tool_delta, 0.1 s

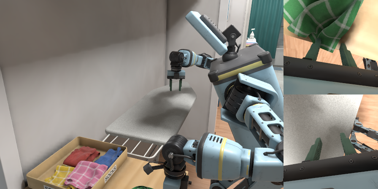R 216 454 1426, 0 100 0, 100 0 -4, 47. L 97 593 600, -2 100 -3, 31 3 95, 48. Base. Camera 1466, 0 33 95, 100 1 0

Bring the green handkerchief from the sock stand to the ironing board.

R500500500 L500498502500500500494 B500500500
